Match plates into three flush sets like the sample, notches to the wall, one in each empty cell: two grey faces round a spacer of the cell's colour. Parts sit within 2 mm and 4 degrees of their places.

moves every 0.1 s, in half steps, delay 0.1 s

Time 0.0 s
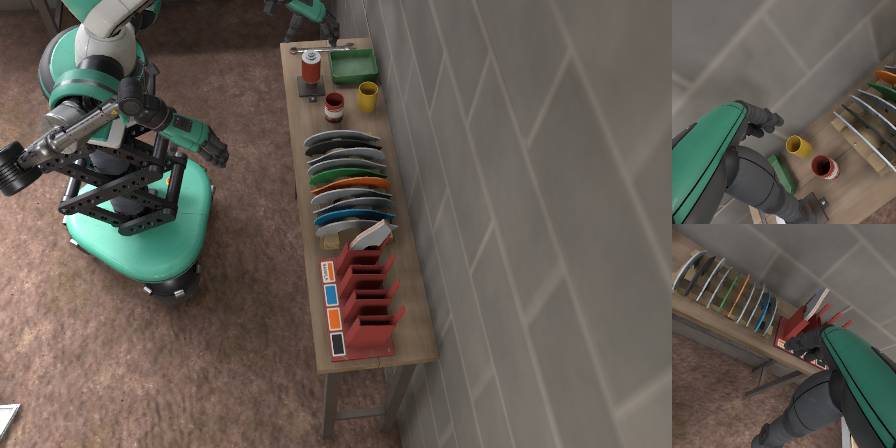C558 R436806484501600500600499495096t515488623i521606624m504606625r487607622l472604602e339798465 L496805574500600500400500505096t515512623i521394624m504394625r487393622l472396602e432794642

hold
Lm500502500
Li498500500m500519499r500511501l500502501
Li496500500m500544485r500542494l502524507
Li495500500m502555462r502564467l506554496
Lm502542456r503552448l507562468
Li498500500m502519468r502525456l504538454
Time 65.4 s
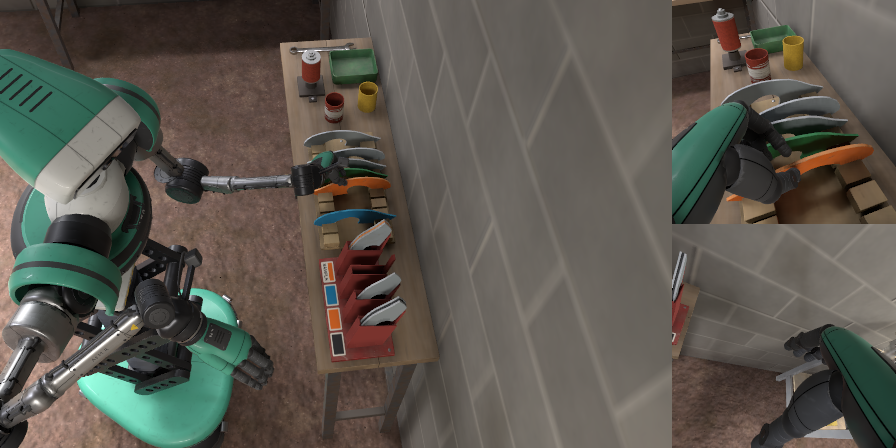C558 R470782355501600500597499474096t515488623i521606624m504606625r487607622l472604602e378765319 L520867512554584507514500401006t515468624i516438625m506457574r490459566l478461559e419856503

L500516500e500498521
hold
hold
L498500501
hold
Lt500498500i500502500
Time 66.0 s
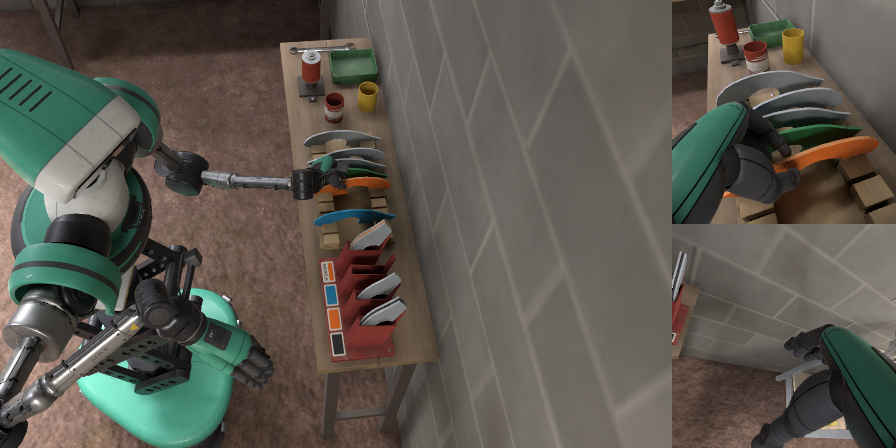C558 R470782355501600500597499474096t515488623i521606624m504606625r487607622l472604602e378765319 L520870512554584507513500401006t515468624i516438625m506457574r490459566l478461559e419856506

Lt500495500i500504500
Li500504500
Lt499496500i500504500
Lt500496500i501504500
Lt500496500i501504500
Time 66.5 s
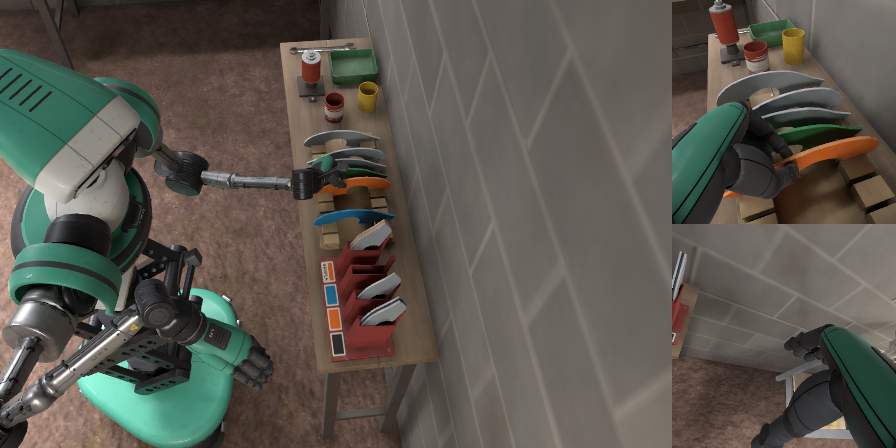C558 R470782355501600500597499474096t515488623i521606624m504606625r487607622l472604602e378765319 L520870512554584507513500401000t515463624i516443625m506457574r490459566l478461559e419856506

Lt500496500i500505500
Lt500498499i500502499
Lt501494498i501506498m500500499r500500498l501499499
Lt501490496i502510496m500500497r500500497l501499497
L500496500i502509496
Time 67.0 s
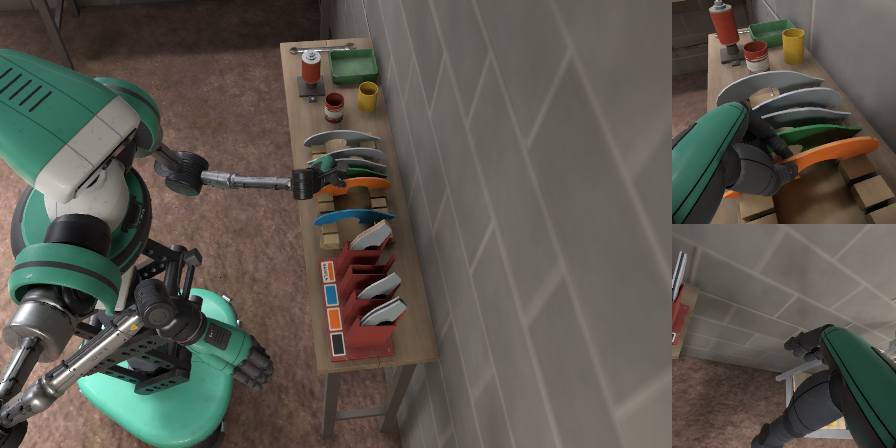C558 R470782355501600500597499474096t515488623i521606624m504606625r487607622l472604602e378765319 L520870512554584507513500401000t515461624i516445626m506457573r490459565l479461558e419856506

L500480500t501490497i502510497m500500497r500500497l501500497
L499460498502500499500m500500497r500500497l501500498
L497438490504504500500i501510497m500500497l500500498
L495422478510512502500i501510496m500500497r500500497l500500498
L488412456522526502500e516490514
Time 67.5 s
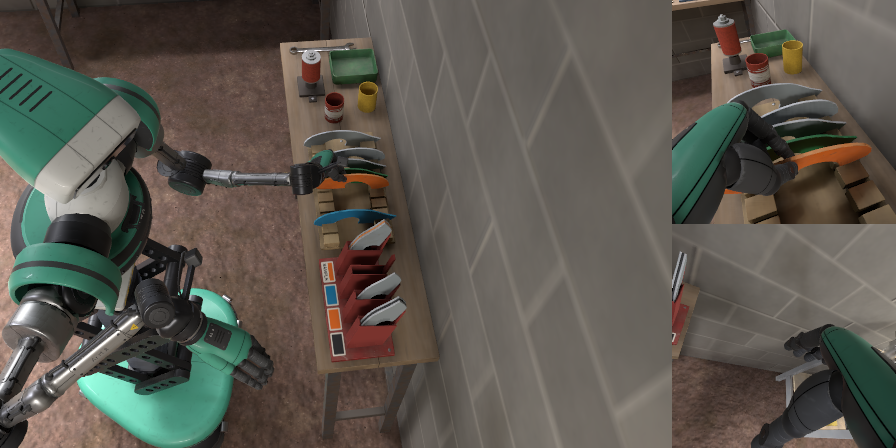C558 R470782355501600500597499474096t515488623i521606624m504606625r487607622l472604602e378765319 L519858510554584508510503401000t515460624i517446626m506457568r490460561l479460554e422855505

L481412438530538502500m500500497r500499497l500499498e512492523
L473418428536546504500e507494526
L470424430539548504500e500498513
L468426435540548504500m500499497r500499498l500499499e495500507
L465426437538548503500e493504499
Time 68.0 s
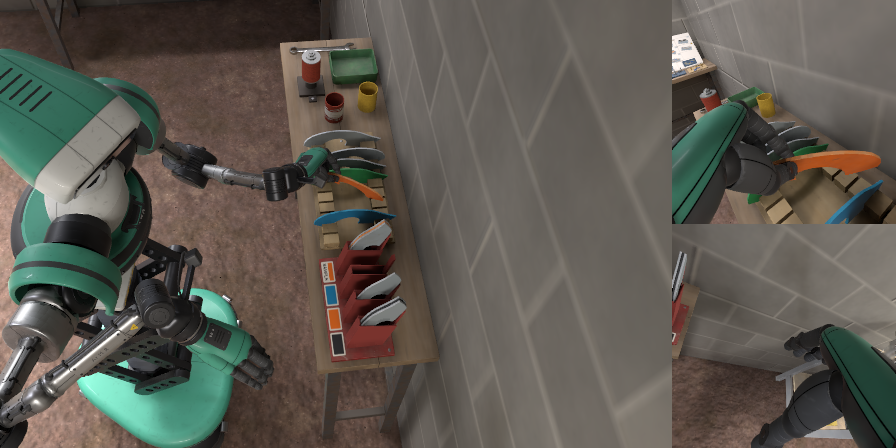C558 R470782355501600500597499474096t515488623i521606624m504606625r487607622l472604602e378765319 L514839495555583513475531408000t515460624i517446625m506456565r490459558l478459552e424854509

L463424438538548503500e496504497
L459424436538548503500e506498499
L462426432539550504500r500499499l500500499e507498487
L469434428539550504500e513494486
L482450428539548504500e521490498
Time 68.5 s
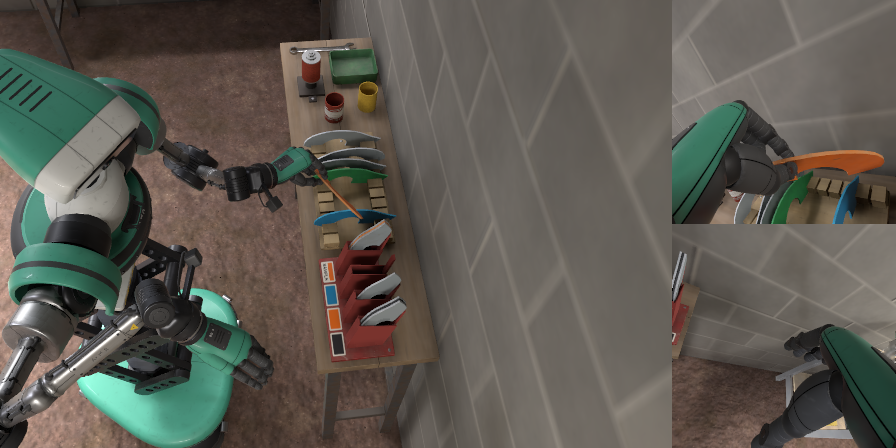C558 R469782355501600500597499474096t515488623i521606624m504606625r487607622l472604602e378765319 L504818476559579516438557447000t515460624i517446625m506455563r490457556l478458551e425853507

L497466434539548502500
L511482440538548503500
L521492446538550503500
L527498449539550504500
L528500451539550504500
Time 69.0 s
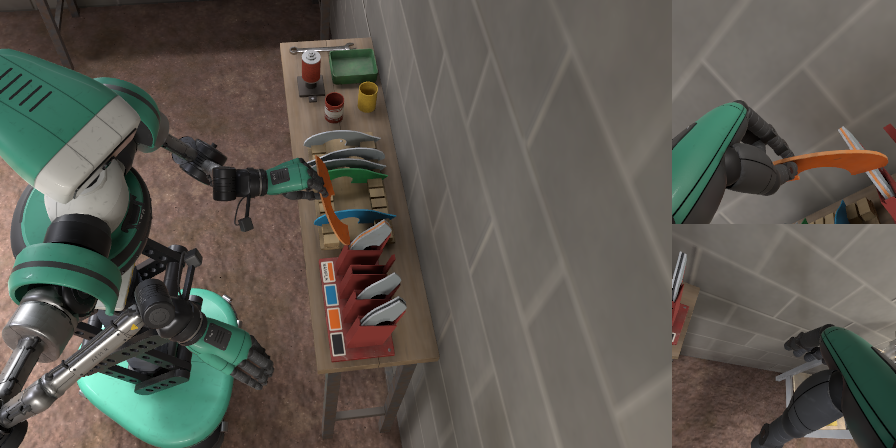C558 R470782355501600500597499474096t515488623i521606624m504606625r487607622l472604602e378765319 L506813460564575517424565500000t515460624i517446625m506455563r490457556l478459551e431849512

L526498450538548503500
L522496452538548503500
L518492452539550504500
L516490453537550505500e540458524
L520492453537550505500
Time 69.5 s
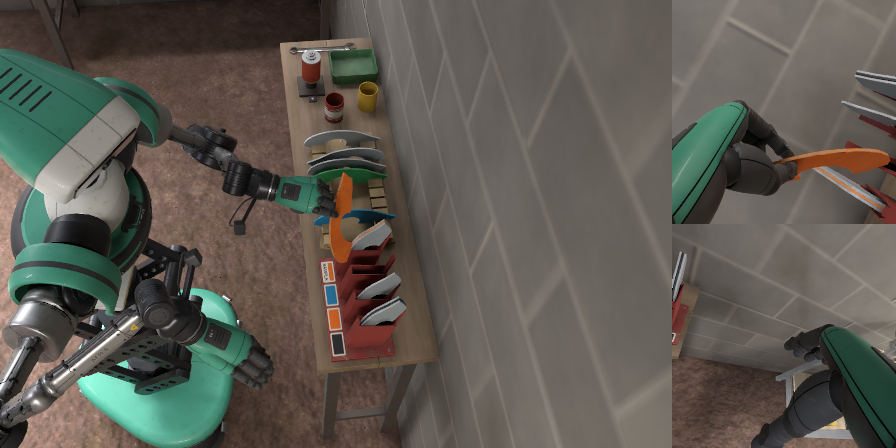C558 R470782355501600500597499474096t515488623i521606624m504606625r487607622l472604602e378765319 L511811448568572515432555549000t515460624i517446625m506455563r490457556l478459551e437843516

L525496453537550505500t503490497
L534502453539550504500
L542510455536548504500
L548516459533544503500
L552520461530540505500
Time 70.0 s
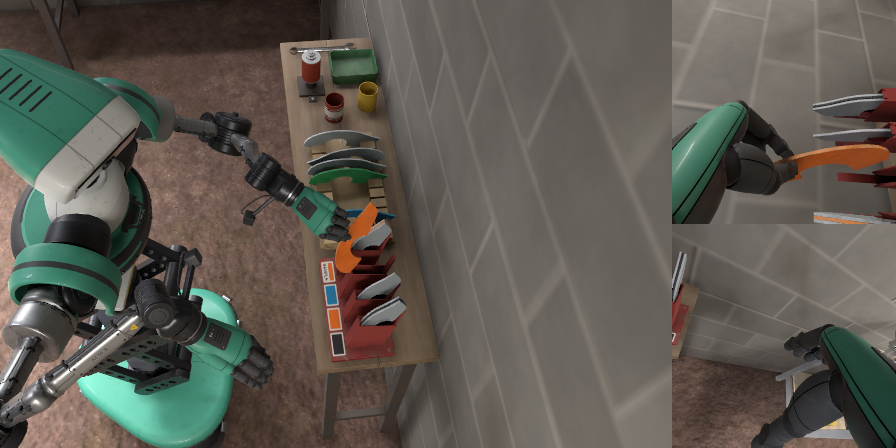C558 R470782355501600500597499474096t515488623i521606624m504606625r487607622l472604602e378765319 L520813435571570508464526590000t516460624i517446626m506455563r490457556l478459551e450829518

L555520467527534504500
L553520472522528502500
L547518477514520501500
L537512485508512503500
L520506491
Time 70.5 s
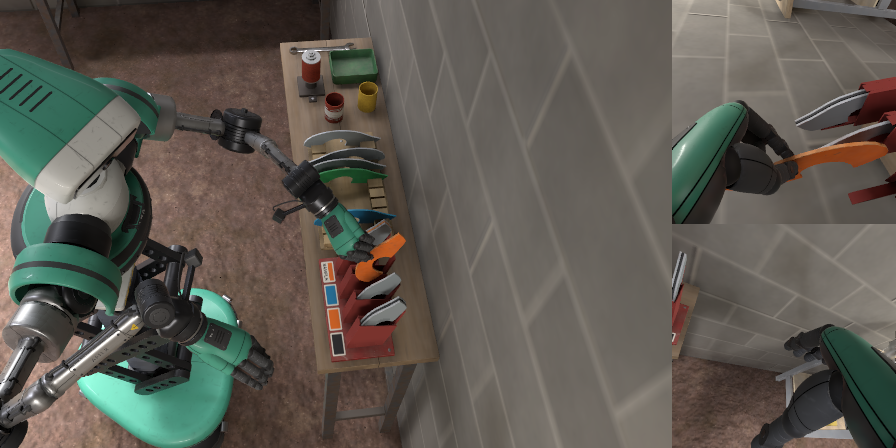C558 R470782355501600500597499474096t515488623i521606624m504606625r487607622l472604602e378765319 L533817427571570505485508598000t516460624i517446626m506455563r490457556l478459551e456820513

hold
hold
hold
hold
L503502494495498496500
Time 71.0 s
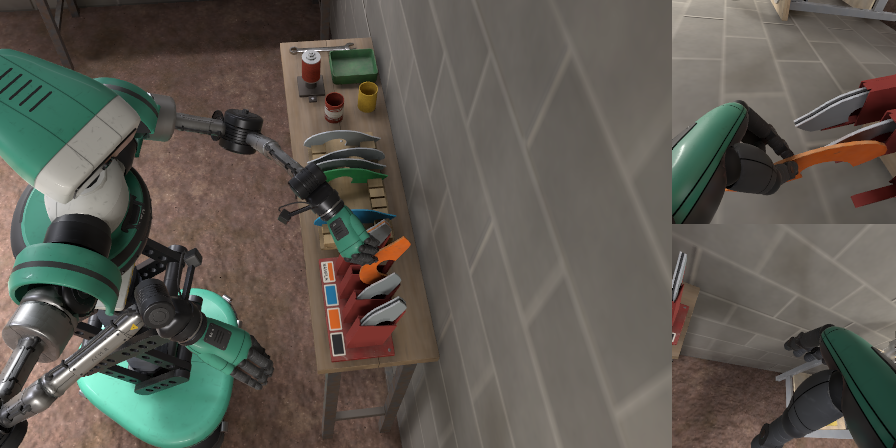C558 R470782355501600500597499474096t515488623i521606624m504606625r487607622l472604602e378765319 L533818427571570505485508599000t516460624i517446626m506455563r490457556l478459551e456820512

L507504487491496491500
L507506483488496490500
L505506484490496489500
L501512488
L497520495
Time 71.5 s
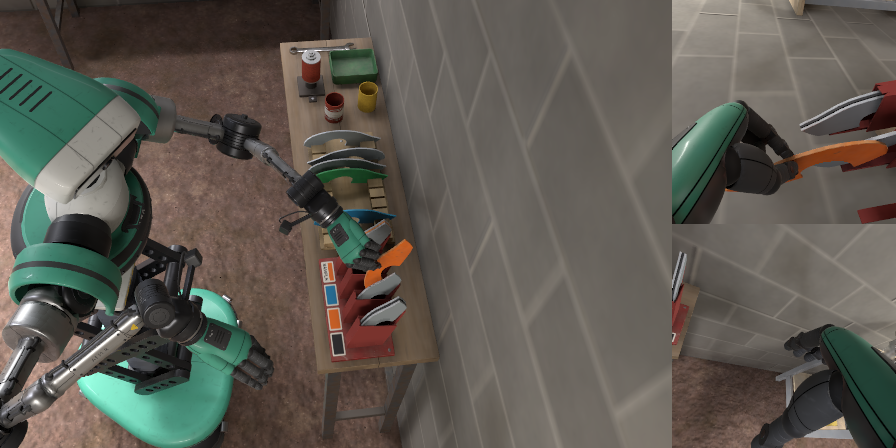C558 R470782355501600500597499474096t515488623i521606624m504606625r487607622l472604602e378765319 L535819423576565502483517597000t516460624i517446626m506455563r490457556l478459551e454824511

L496522497
L496524497502500499500
L496524497
L496524497503502501500
L496524497503502501500
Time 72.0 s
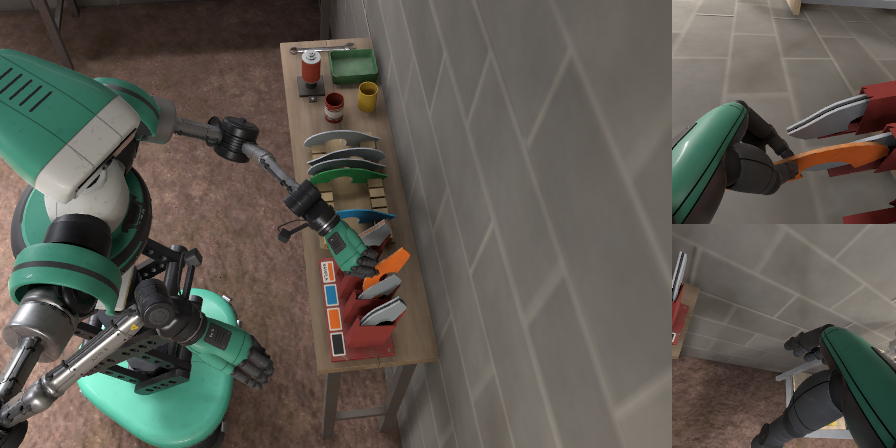C558 R470782355501600500597499474096t515488623i521606624m504606625r487607622l472604602e378765319 L534826423576565503483516597000t516460624i517446626m506455563r490457556l478459551e453827511

L496524497
L496528497
L496530500500502500500
L494534501
L494534501
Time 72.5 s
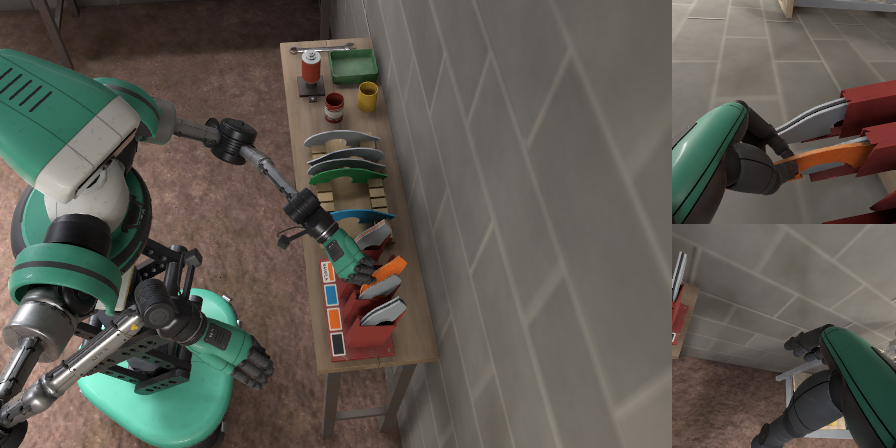C558 R470782355501600500597499474096t515488623i521606624m504606625r487607622l472604602e378765319 L533833422576565502484515598000t516460624i517446626m506455563r490457556l478459551e451830512

L495532498
L495532498
L496520497
L497506499499500498500
hold
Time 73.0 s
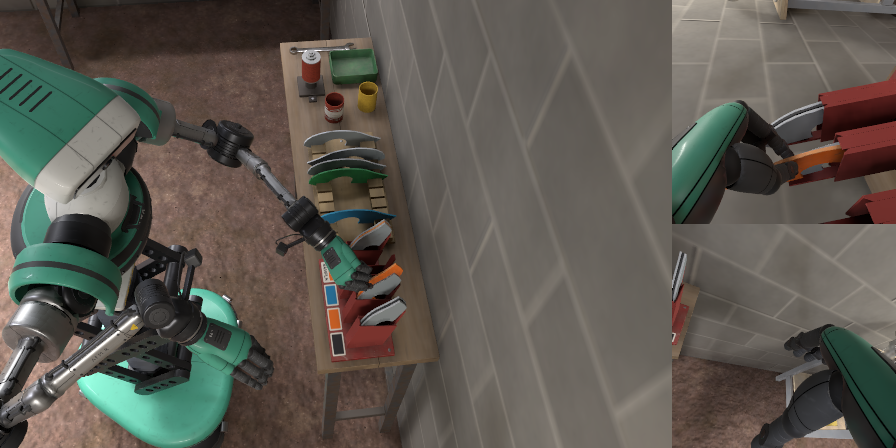C558 R470782355501600500597499474096t515488623i521606624m504606625r487607622l472604602e378765319 L532839422576565502485515598000t516460624i517446626m506455563r490457556l478459551e448833512

hold
Lt501493497i501507497
Lt500498499i500502499
Lt500501500i500499500
Lt500501500i500499500
Lt500502500i500498500
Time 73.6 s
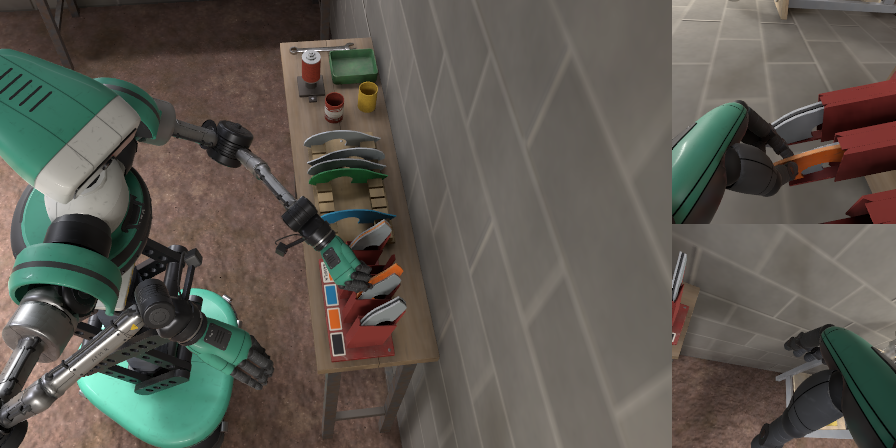C558 R470782355501600500597499474096t515488623i521606624m504606625r487607622l472604602e378765319 L532839422576565502485515598000t515462624i517444626m506455563r490457556l478459551e448833512

L500500500t500502500i500498500
Lt500506500i499495500m500500502r500501502l500501501
Lt500505500m500502504r500503503
Lm500501507r500502506l500501504
Lm500500504r500501504l501501504
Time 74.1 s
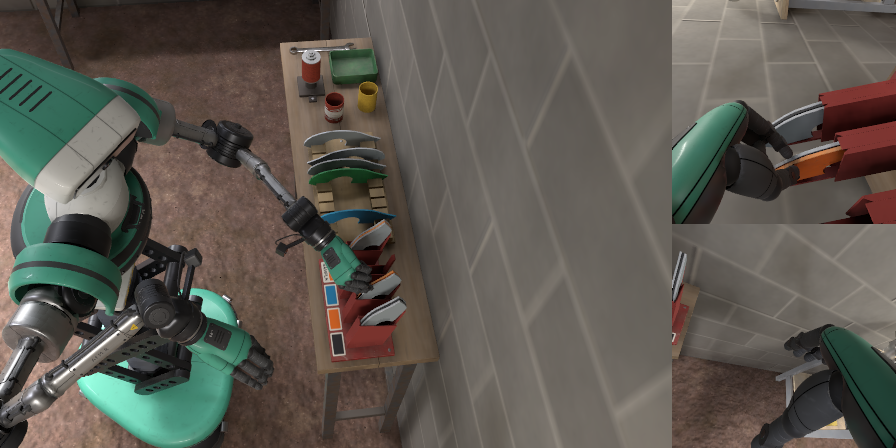C558 R470782355501600500597499474096t515488623i521606624m504606625r487607622l472604602e378765319 L532839422576565502485515598004t515467624i516440625m506457566r490459558l478459552e448833512

Lm500500502r500500503l501501506
Lm500500502r500500502
L498496501r500500502l500500503
L486486503499500503500m500500502r500500502l500500502
L473476512m500500502r500500502
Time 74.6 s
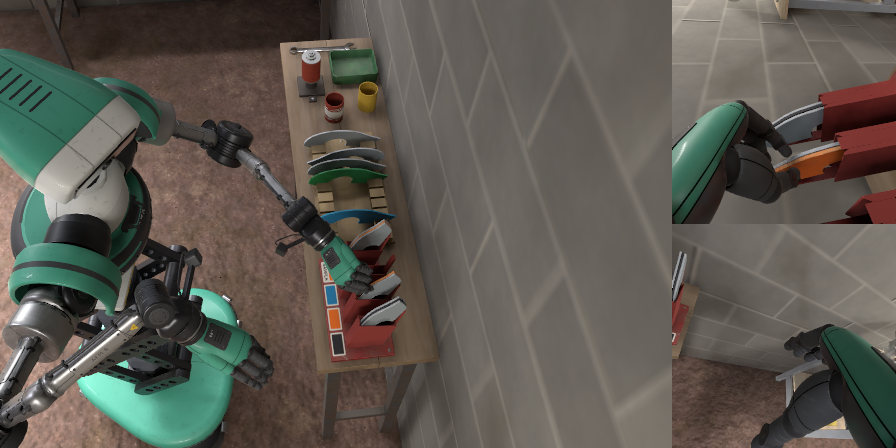C558 R470782355501600500597499474096t515488623i521606624m504606625r487607622l472604602e378765319 L532839422576565502485515598005t515468624i516439626m506457571r490460563l478461558e448833513

L462474536499502507500m500500502r500500502
L462478565501502515500m500500502r500500502
L472490596501502522500m500500502
L483502618501502527500
L491512629502502529500
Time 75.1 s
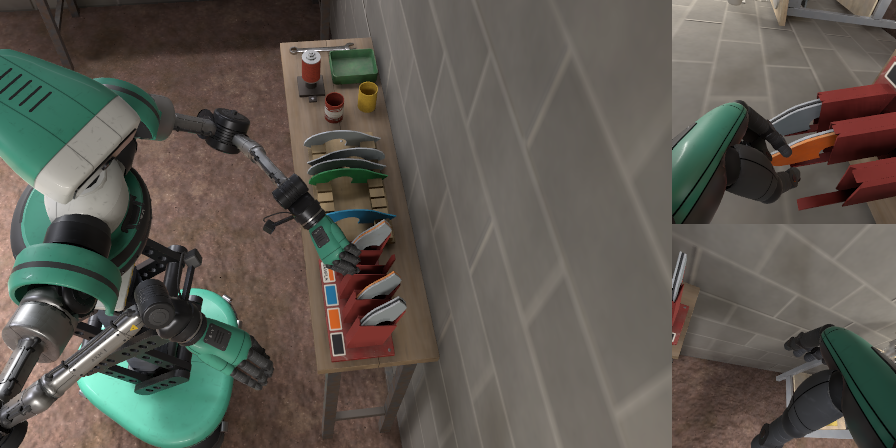C558 R469782355501600500597499474096t515488623i521606624m504606625r487607622l472604602e378765319 L523835437568573501484514598005t515468624i516439626m507457573r490460566l478461559e444830529

L495514632502502530500
L499518632501502531500
L504522631501502531500
L509526633501502531500
L513528631502504530500
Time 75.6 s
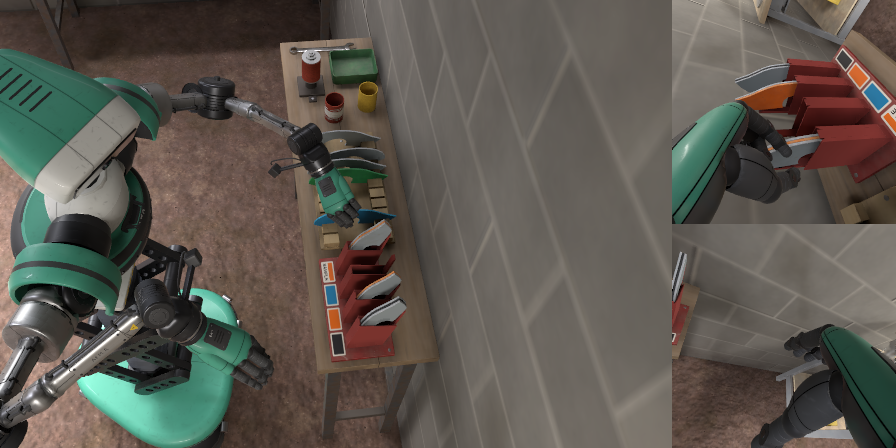C558 R469782355501600500597499474096t515488623i521606624m504606625r487607622l472604602e378765319 L522840470547588500484509598005t515468624i516439626m507457574r490460566l478461559e435823546

L516528629502504530500
L520530627502502530500
L522532627502502529500
L522534624502502529500
L522534615501502527500
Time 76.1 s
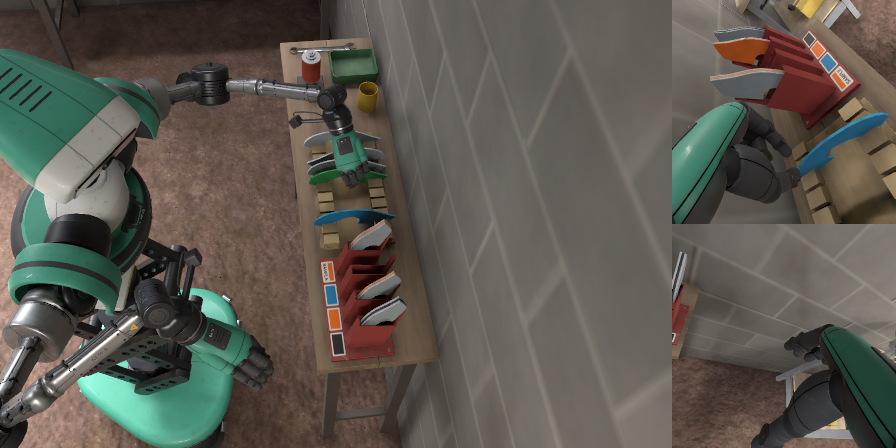C558 R470782355501600500597499474096t515488623i521606624m504606625r487607622l472604602e378765319 L525849503522597499485504599005t515468624i516439626m507457574r490460566l478461559e436818548

L521532604502502526500
L517530588504502520500
L515528571504500516500
L510530549504500512500
L506528528502500508500
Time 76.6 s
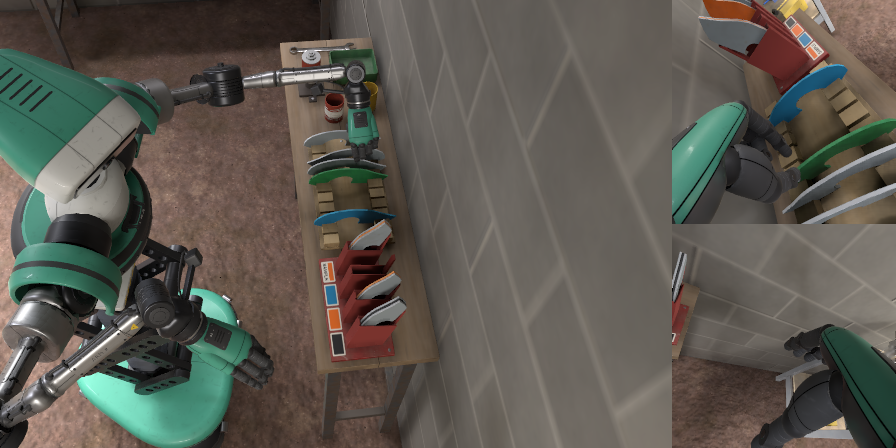C558 R470782355501600500597499474096t515488623i521606624m504606625r487607622l472604602e378765319 L529857527504600499486501599005t515468624i516439626m507457574r490460566l478461559e447812540

L503518514
hold
L500500500
hold
L500502500
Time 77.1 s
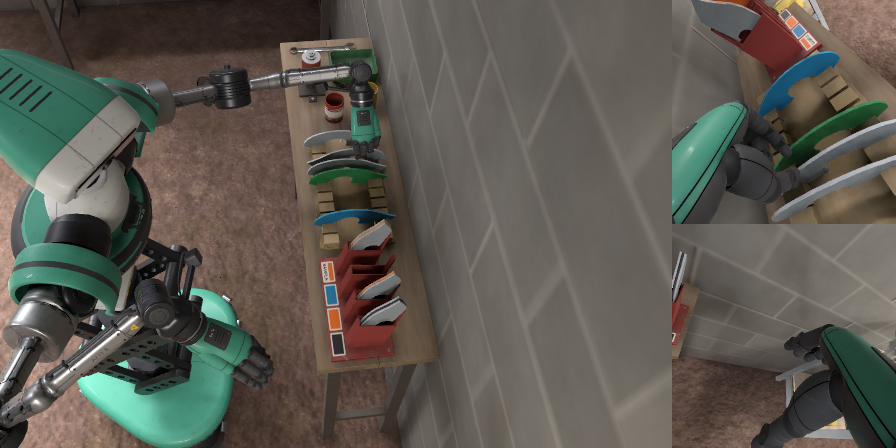C558 R470782355501600500597499474096t515488623i521606624m504606625r487607622l472604602e378765319 L529860529501600500487500599005t515468624i516439626m507457574r490460566l478461559e448811539

L500518500502500499500
L500534500
L498540501
L498534501
L500524500
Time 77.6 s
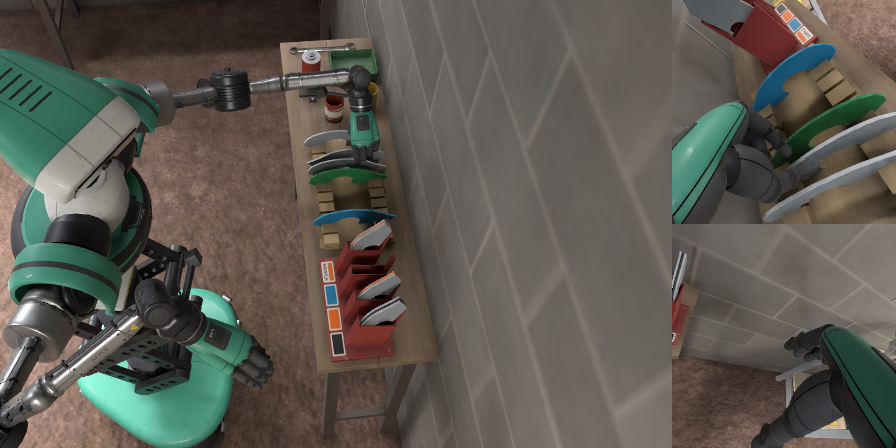C558 R470782355501600500597499474096t515488623i521606624m504606625r487607622l472604602e378765319 L529867529502600500487500599005t515468624i516439626m507457574r490460566l478461559e448813537

L500514500
L500506500
hold
hold
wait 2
Lt500495500i500505500
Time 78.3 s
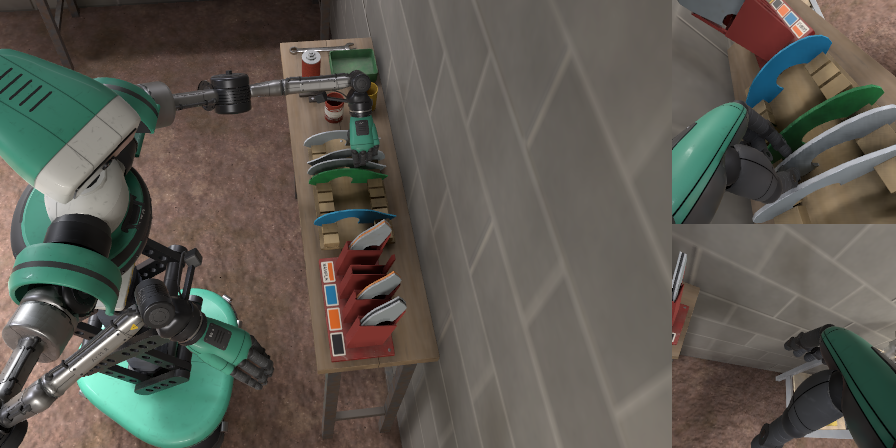C558 R470782355501600500597499474096t515488623i521606624m504606625r487607622l472604602e378765319 L529869529502600500486500599005t515468624i516439626m507457574r490460566l478461559e449814536

hold
Li500505500
Lt500496500i501506500
Lt500496500i501505500
Li501505499
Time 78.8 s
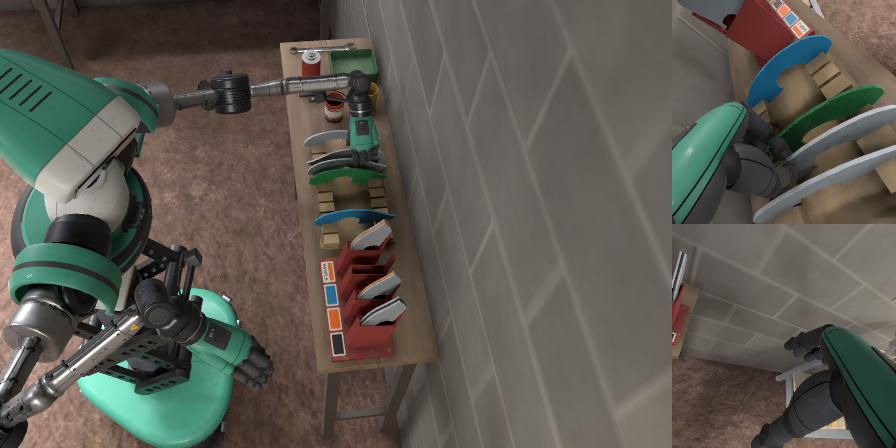C558 R470782355501600500597499474096t515488623i521606624m504606625r487607622l472604602e378765319 L529869529502600500486500599000t516462625i516445626m506457574r490460566l478461559e449813536

Lt500497499
Lt500493497i501508497m500500498r500500498l501500498
Lt501490496i502511496m500500497r500500497
Lm500500497l501499497
L499490498t501490497m500500497r500500497
L499474498i501511496m500500497r500500497l500500498
